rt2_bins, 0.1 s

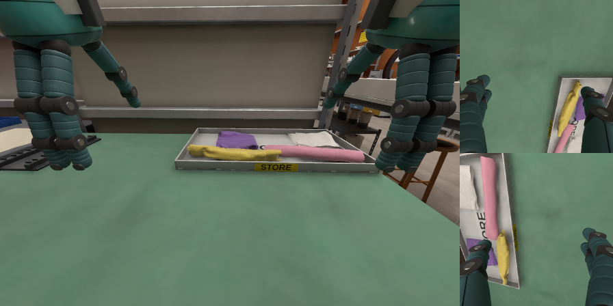R 420 -174 151, 25 0 -97, -97 0 -25, 126, tips 0 -75 146, 12 74 147, -12 74 146. L 421 164 154, 24 0 -97, 97 0 24, 126, tips 0 75 146, 12 -74 147, -12 -75 146. Base. Head 0 26. Camera 200 0 211, 90 0 -44, 0 -100 0

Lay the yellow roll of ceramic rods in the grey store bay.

1 128 128 128 128 128 128 0 128 128 128 128 128 128 128 128 128 128 128 128 128 128 128 0 128 128 128 128 128 128 128 128 128 128 128 128 128 128
